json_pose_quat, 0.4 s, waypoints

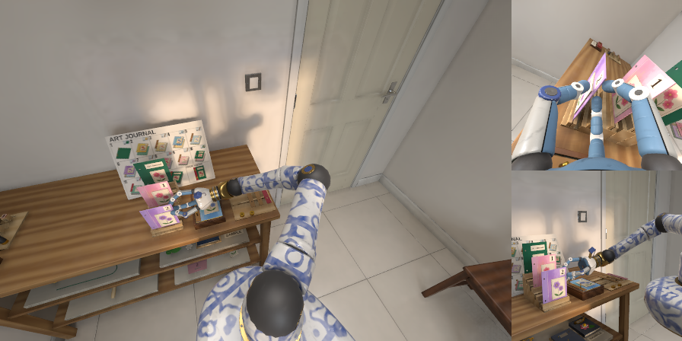R 557 41 949, 38 91 -14, 92 -38 1, 21, tips 0 -20 146, 16 9 146, -15 9 146. Base. Camera 3 98 1599, 55 -46 -70, -65 -76 0
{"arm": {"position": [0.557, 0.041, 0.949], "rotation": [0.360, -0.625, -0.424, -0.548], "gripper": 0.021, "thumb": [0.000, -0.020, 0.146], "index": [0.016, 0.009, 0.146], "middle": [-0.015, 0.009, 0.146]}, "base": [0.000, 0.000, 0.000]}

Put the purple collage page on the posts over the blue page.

{"arm": {"position": [0.562, 0.052, 0.947], "rotation": [0.359, -0.625, -0.423, -0.548], "gripper": 0.012, "thumb": [0.000, -0.019, 0.147], "index": [0.016, 0.009, 0.147], "middle": [-0.016, 0.009, 0.147]}}
